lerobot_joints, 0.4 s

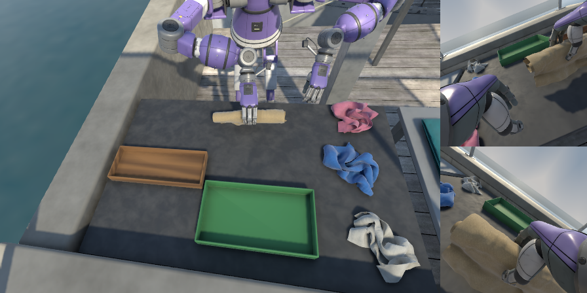R joints 120 29 -107 116 35 -76 101, 535 -23 907, 17 4 -98, 98 0 17, 47, tips 16 16 124, 21 79 126, 4 79 125, -13 76 122. L joints 116 79 -104 139 44 -53 78, 420 195 902, 0 -24 -97, -100 3 0, 32, tips 14 -23 124, 21 -71 126, 4 -71 125, -13 -71 122. Torso joints 398. Base. Camera 1129 -38 1647, -52 -12 -85, -7 99 -11
{"right_j1.pos": 120.4, "right_j2.pos": 29.3, "right_j3.pos": -107.3, "right_j4.pos": 116.3, "right_j5.pos": 35.2, "right_j6.pos": -76.1, "right_j7.pos": 101.1, "right_grip.pos": 49, "right_thumb_x.pos": 15.6, "right_thumb_y.pos": 16.5, "right_thumb_z.pos": 124.5, "right_index_x.pos": 20.7, "right_index_y.pos": 79.3, "right_index_z.pos": 125.7, "right_middle_x.pos": 4.1, "right_middle_y.pos": 78.6, "right_middle_z.pos": 125.3, "right_ring_x.pos": -13.1, "right_ring_y.pos": 76.2, "right_ring_z.pos": 122.2, "left_j1.pos": 115.6, "left_j2.pos": 79.2, "left_j3.pos": -104.3, "left_j4.pos": 139.2, "left_j5.pos": 44.0, "left_j6.pos": -52.7, "left_j7.pos": 78.4, "left_grip.pos": 34, "left_thumb_x.pos": 14.4, "left_thumb_y.pos": -23.4, "left_thumb_z.pos": 124.5, "left_index_x.pos": 21.0, "left_index_y.pos": -70.6, "left_index_z.pos": 125.7, "left_middle_x.pos": 3.9, "left_middle_y.pos": -70.8, "left_middle_z.pos": 125.5, "left_ring_x.pos": -12.8, "left_ring_y.pos": -71.3, "left_ring_z.pos": 121.6, "t1.pos": 398.3, "forward.pos": 0.0, "left.pos": 0.0, "turn_left.pos": 0.0}

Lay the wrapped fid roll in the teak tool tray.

{"right_j1.pos": 120.5, "right_j2.pos": 29.3, "right_j3.pos": -107.2, "right_j4.pos": 116.2, "right_j5.pos": 35.2, "right_j6.pos": -76.1, "right_j7.pos": 101.0, "right_grip.pos": 34, "right_thumb_x.pos": 15.3, "right_thumb_y.pos": 24.2, "right_thumb_z.pos": 123.4, "right_index_x.pos": 20.7, "right_index_y.pos": 75.0, "right_index_z.pos": 125.4, "right_middle_x.pos": 4.2, "right_middle_y.pos": 76.6, "right_middle_z.pos": 124.9, "right_ring_x.pos": -13.0, "right_ring_y.pos": 73.6, "right_ring_z.pos": 121.9, "left_j1.pos": 115.6, "left_j2.pos": 79.1, "left_j3.pos": -104.3, "left_j4.pos": 139.2, "left_j5.pos": 44.0, "left_j6.pos": -52.7, "left_j7.pos": 78.4, "left_grip.pos": 34, "left_thumb_x.pos": 14.6, "left_thumb_y.pos": -23.8, "left_thumb_z.pos": 124.5, "left_index_x.pos": 21.0, "left_index_y.pos": -70.6, "left_index_z.pos": 125.7, "left_middle_x.pos": 3.9, "left_middle_y.pos": -70.8, "left_middle_z.pos": 125.4, "left_ring_x.pos": -12.7, "left_ring_y.pos": -70.6, "left_ring_z.pos": 121.6, "t1.pos": 398.4, "forward.pos": 1.0, "left.pos": -2.2, "turn_left.pos": 0.0}
